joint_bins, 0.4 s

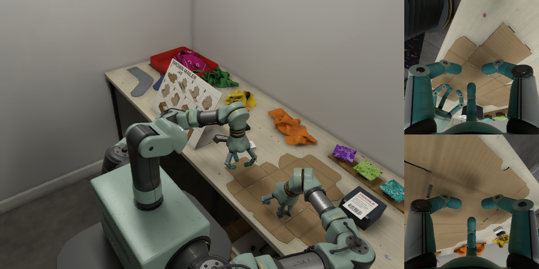R joints 83 25 -92 92 -113 74 135, 549 -13 35, 7 38 -92, -1 93 38, 40, tips 0 -28 133, 24 14 133, -24 14 133. L joints 70 37 -57 101 -144 128 78, 524 174 99, 2 -19 -98, 41 90 -16, 40, tips 0 28 132, 24 -14 133, -24 -14 132. Torso joints 323. Base. Camera -149 -433 984, 48 61 -63, 80 -60 3

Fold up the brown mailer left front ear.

128 128 128 128 128 128 128 72 128 128 128 128 128 128 128 128 128 121 130 131 130 130 121 174 73 128 128 128 128 128 128 128 128 128 127 128 128 128
